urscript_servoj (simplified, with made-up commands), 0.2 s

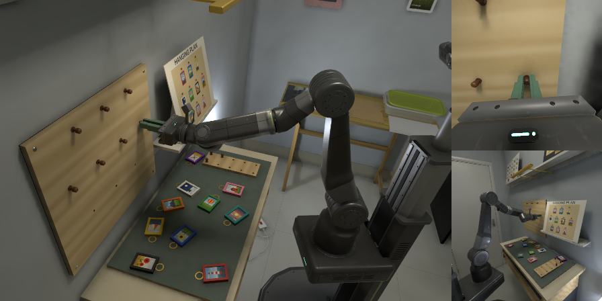R joints 6 27 80 45 -24 -42, 728 -177 388, 93 -38 1, -38 -93 0, 11. Torso joints 419. Base. Camera 574 740 953, -10 -80 -59, -99 8 6
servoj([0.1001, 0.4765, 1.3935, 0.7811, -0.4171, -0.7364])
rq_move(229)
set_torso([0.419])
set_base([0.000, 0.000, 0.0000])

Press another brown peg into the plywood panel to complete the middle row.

servoj([0.1093, 0.5024, 1.3570, 0.7865, -0.4025, -0.7440])
rq_move(255)
set_base([0.000, 0.000, -0.0001])
